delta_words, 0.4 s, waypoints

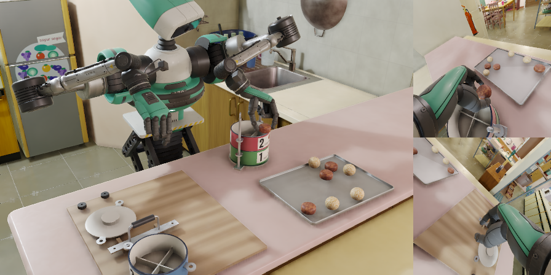R -130 499 983, 0 100 1, 67 1 -74, 13, tips 15 27 124, 15 66 125, 6 43 74, -10 40 66, -22 39 60. L 183 548 1166, 12 95 -30, -99 8 -13, 22, tips 15 -21 124, 15 -72 125, 7 -44 71, -10 -40 63, -21 -39 57. Base. Camera 701, 0 45 89, 100 1 0

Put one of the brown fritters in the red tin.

R right 0 close 1t500500500i500500500m500500501r500500500l500500500 L left 31 down 5 away 24 ccw 7 close 4t500498500i500502500m500500500r500500500l500500500 B500500500
